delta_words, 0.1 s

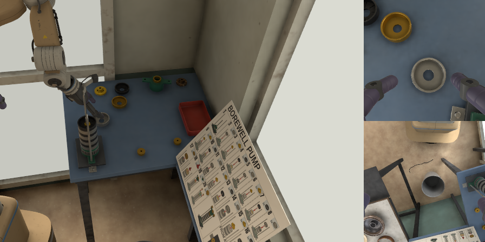R -329 637 502, 0 100 0, 9 0 100, 126, tips 0 -74 146, 0 74 147. L -190 1007 924, 44 86 25, 48 1 -88, 64, tips 0 40 146, 0 -40 146. Base. Camera 1080, 8 75 66, 99 -11 0

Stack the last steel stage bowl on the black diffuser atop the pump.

R right 0 L right 9 down 29 near 3 tipnear 1 ccw 1 open 1t500500500i500500500 B500500500
